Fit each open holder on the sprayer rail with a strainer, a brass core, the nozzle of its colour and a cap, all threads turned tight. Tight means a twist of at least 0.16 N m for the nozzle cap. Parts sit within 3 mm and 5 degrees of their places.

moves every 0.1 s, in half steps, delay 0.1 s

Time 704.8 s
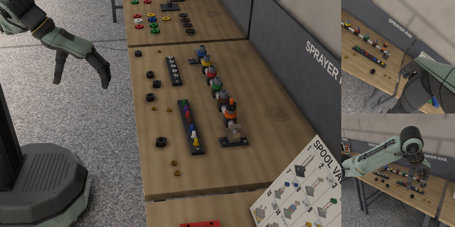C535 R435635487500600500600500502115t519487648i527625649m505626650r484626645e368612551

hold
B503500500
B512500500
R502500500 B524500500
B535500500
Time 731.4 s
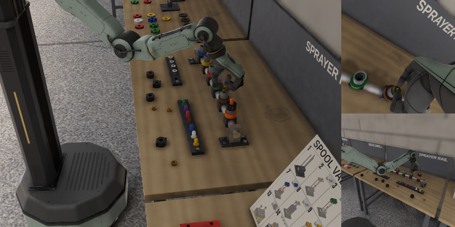C535 R549690560483598501598517494006t522538629i524571631m508554576r486552568e457659591

R500496500
hold
hold
hold
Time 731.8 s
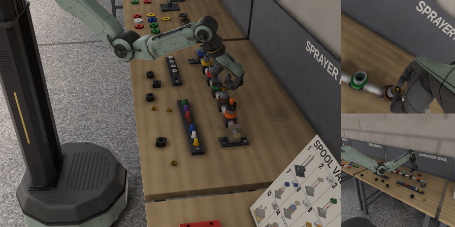C535 R549690560483598501598517494006t522538629i524571631m508554576r486552568e457659591

R500502500
R502506498
R502508498
R502506500
R500506500
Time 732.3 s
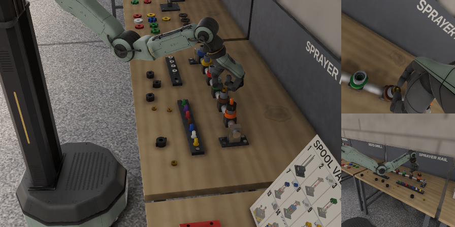C535 R549691560482598501598518494006t522538629i524571631m508554576r486552568e457659591

R500506500
hold
hold
hold
R498500502500498500500t500503499i500497498
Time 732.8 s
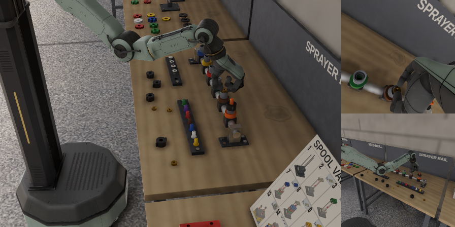C535 R549692560483598501598517494006t522538629i524571631m508554576r486552568e457659591

Rt500501500i500499500
R500500500500498500500t500499500i500501500
hold
Rt500498500i500502500
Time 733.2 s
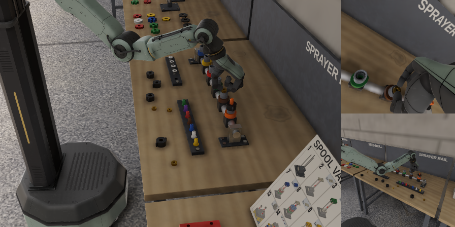C535 R549692560483598501598517495006t522537629i524571631m508554576r486552568e456659591

Rt500497500i499505500m500499504r500498503
Rt500494501i499508500m500500507r500497507
Rt500496500m500500507r500497508
Rt501499500m500500507r500498507
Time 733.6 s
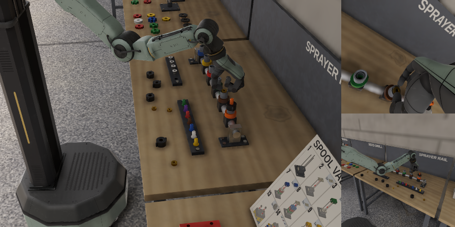C535 R549692560483598501598517495012t522534629i523576631m508553580r486550571e457659591

R500496500t500503499i500499500m499499507r500499506
R496486499t500502499i500497499r500500503
R489478495500502498500t501504498i501495498m500499500r500501499
R463480481499506494500t500499500i500499500m500500501r500500501
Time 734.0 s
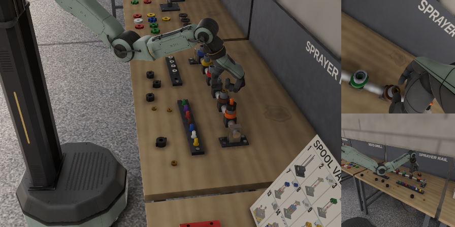C535 R549691560482598501598518495012t522534629i523578631m508552588r486548579e457659591

R431488468498508489500t500502500i500499500m501500500r500500501
R411504457499510487500t500499501i500501501m500500502
R404522454499512487500i500499500
R406542454499512487500t500500501i500501500
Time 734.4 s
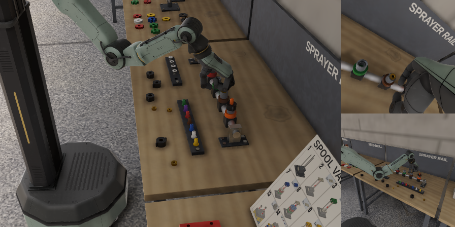C535 R537688553490600500599510490010t522535629i524576630m508552589r486548579e446669590

R415556458500510490500t500501500
R431566468499508494500
R452568477499506496500
R474556488
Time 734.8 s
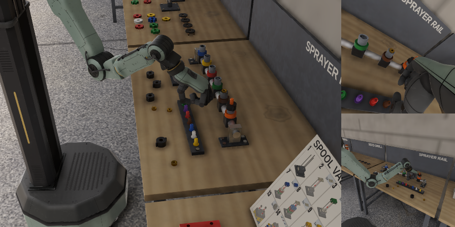C535 R519699544499600500598501482010t522535629i524577630m508552589r486549580e429682592

R491536496
R498516498500500500500
hold
hold
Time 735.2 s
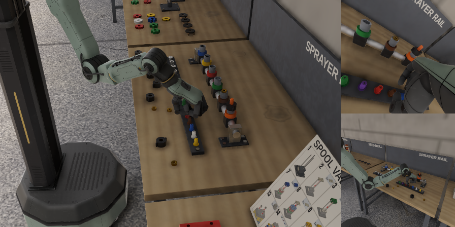C535 R516708543500600500598500481010t522536629i524577630m508552589r486549580e424685594

hold
R502512500
R502524500t500501500i500499500
R500530500t500505500i501495500
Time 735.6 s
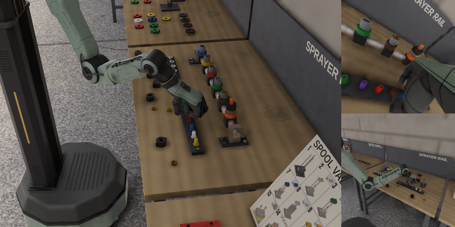C535 R516710543500600500598500481010t522536629i524577630m508552589r486549580e424685594

R500526500
R500520500i501495500
R500514500i500495500
hold
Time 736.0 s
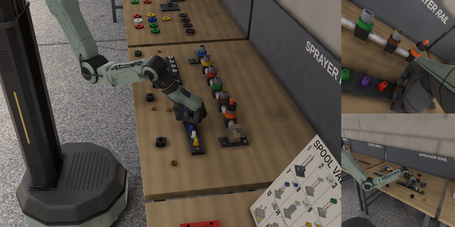C535 R516715543500600500598500481003t523540629i525572630m508552589r486549580e422686595

Rt500502500i500495500
Rt500499499i500499499
Rt500502498i500498498m500500498r500500498
Rt501504497i501496497m500500496r500500496
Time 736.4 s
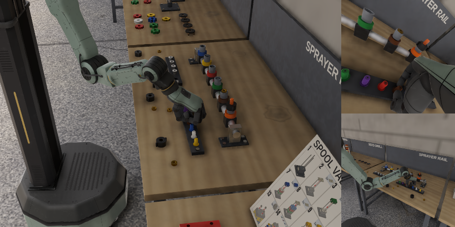C535 R516716542500600500598500481002t522540629i524569630m508552589r486549579e422686595

hold
Rt501506498i501495498m500500496r500500496
Ri501495499m500500496r500500497
R500498502m500500496r500500497
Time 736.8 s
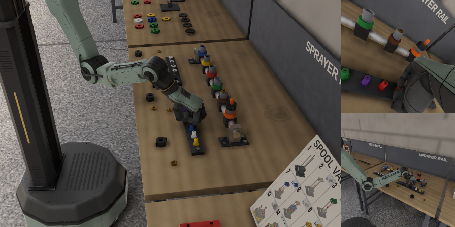C535 R516716542500600500598500481000t523541628i525569629m508552585r486549575e422686595

R500490502m500500496r500501497
R500476500m500500496r500501497
R505452503m500500496r500501497
R515432507500498500500
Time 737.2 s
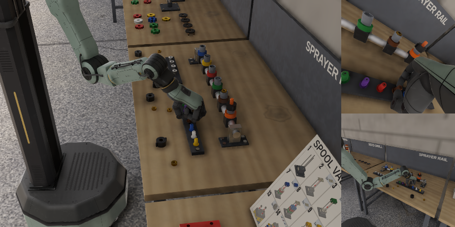C535 R516712543500600500598500480000t523542628i525568631m508552579r486550571e423686595

R533424516500496500500i501495497m500501498r500501497
R548426523500494500500
R561434530500492500500
R570444536500492500500t500504498m500501499r500501499
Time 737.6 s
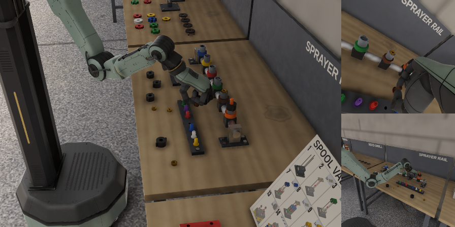C535 R524696547500600500599500484000t523542628i525568630m508553577r486551568e431681592

R577456540500492500500
R579466541500490500500
R572478537500492498500
R560488532500494498500
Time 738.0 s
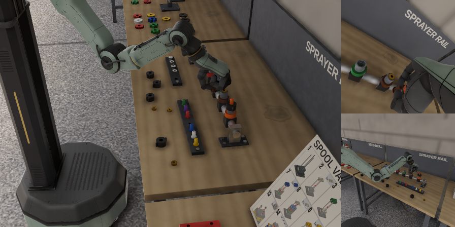C535 R541687555500600500600500491001t522541628i525568630m508554576r486551567e444672591

R542498522500494498500
R524502512
R509504504
hold
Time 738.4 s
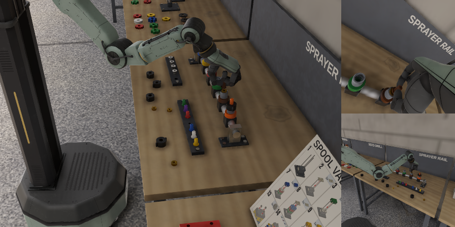C535 R549687560500600500600500494001t522541628i525568630m508554576r486551567e450667592

hold
hold
R500504500497500495500
R502506500496500489500
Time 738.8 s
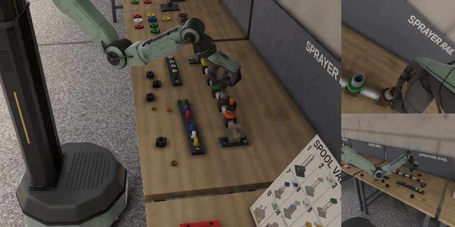C535 R549687560501600500600499494001t522541628i525568630m508554576r486551567e449667592

R502508500498500491500
R500508500
R500508500
R500506500
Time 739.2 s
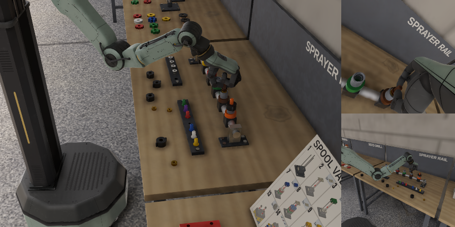C535 R549688560506600498600494494001t522541628i525568630m508554576r486551567e447670593

R500504500
R500504500
hold
hold
